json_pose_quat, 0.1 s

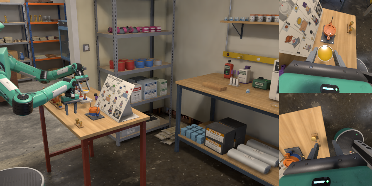R 520 -349 127, -1 1 -100, -97 -24 1, 48. L 686 -1 174, 17 -61 -78, -96 -27 0, 55. Base. Camera 331 -2049 788, 36 88 -30, 93 -38 0
{"right": {"position": [0.520, -0.349, 0.127], "rotation": [0.002, 0.789, -0.615, -0.008], "gripper": 0.048}, "left": {"position": [0.686, -0.001, 0.174], "rotation": [0.203, 0.749, -0.571, 0.266], "gripper": 0.055}, "base": [0.000, 0.000, 0.000]}

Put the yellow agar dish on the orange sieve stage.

{"left": {"position": [0.695, -0.044, 0.163], "rotation": [0.210, 0.735, -0.589, 0.263], "gripper": 0.051}}
